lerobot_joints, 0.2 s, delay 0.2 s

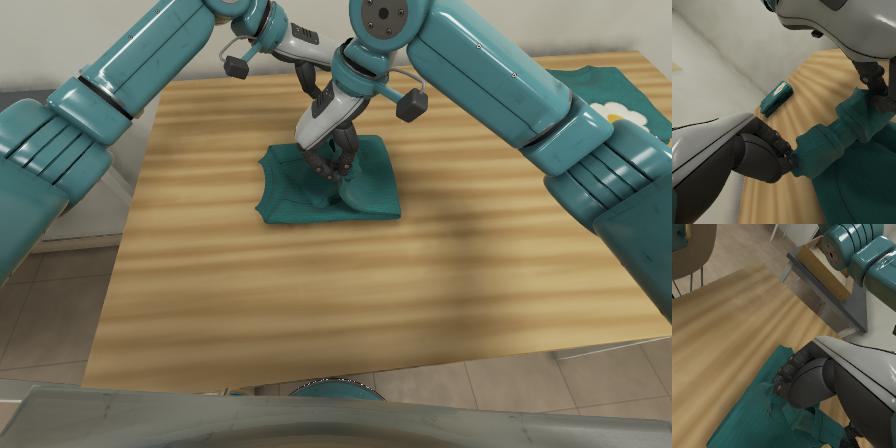R joints 78 10 -60 91 74 -96 -23, 464 11 924, 2 -28 -96, -8 96 -28, 0, tips 14 45 122, 21 54 125, 2 53 125. L joints 78 18 -53 66 88 -69 -43, 613 35 924, 4 -17 -99, -22 96 -17, 0, tips 19 -43 123, 22 -58 127, 6 -48 122. Torso joints 242. Base. Camera 162 3 1279, 51 2 -86, 5 -100 0
{"right_j1.pos": 77.7, "right_j2.pos": 9.6, "right_j3.pos": -59.6, "right_j4.pos": 90.9, "right_j5.pos": 74.2, "right_j6.pos": -95.6, "right_j7.pos": -22.6, "right_grip.pos": 0, "right_thumb_x.pos": 14.2, "right_thumb_y.pos": 44.6, "right_thumb_z.pos": 122.2, "right_index_x.pos": 21.4, "right_index_y.pos": 54.1, "right_index_z.pos": 125.1, "right_middle_x.pos": 2.3, "right_middle_y.pos": 52.7, "right_middle_z.pos": 124.6, "left_j1.pos": 77.6, "left_j2.pos": 18.1, "left_j3.pos": -53.5, "left_j4.pos": 65.8, "left_j5.pos": 88.1, "left_j6.pos": -69.2, "left_j7.pos": -42.7, "left_grip.pos": 0, "left_thumb_x.pos": 19.3, "left_thumb_y.pos": -43.3, "left_thumb_z.pos": 123.2, "left_index_x.pos": 22.4, "left_index_y.pos": -58.3, "left_index_z.pos": 127.0, "left_middle_x.pos": 5.7, "left_middle_y.pos": -47.7, "left_middle_z.pos": 122.3, "t1.pos": 241.7, "forward.pos": 0.0, "left.pos": 0.0, "turn_left.pos": 0.0}

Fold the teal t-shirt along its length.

{"right_j1.pos": 79.8, "right_j2.pos": 8.7, "right_j3.pos": -62.8, "right_j4.pos": 89.5, "right_j5.pos": 75.0, "right_j6.pos": -94.7, "right_j7.pos": -21.5, "right_grip.pos": 0, "right_thumb_x.pos": 20.4, "right_thumb_y.pos": 77.7, "right_thumb_z.pos": 102.3, "right_index_x.pos": 19.2, "right_index_y.pos": 29.2, "right_index_z.pos": 111.9, "right_middle_x.pos": 4.7, "right_middle_y.pos": 41.5, "right_middle_z.pos": 118.4, "left_j1.pos": 76.3, "left_j2.pos": 19.3, "left_j3.pos": -52.5, "left_j4.pos": 66.9, "left_j5.pos": 88.7, "left_j6.pos": -68.3, "left_j7.pos": -43.9, "left_grip.pos": 0, "left_thumb_x.pos": 20.6, "left_thumb_y.pos": -78.1, "left_thumb_z.pos": 102.8, "left_index_x.pos": 18.5, "left_index_y.pos": -27.2, "left_index_z.pos": 111.3, "left_middle_x.pos": 5.2, "left_middle_y.pos": -41.0, "left_middle_z.pos": 118.5, "t1.pos": 241.3, "forward.pos": 0.0, "left.pos": 0.0, "turn_left.pos": 0.0}
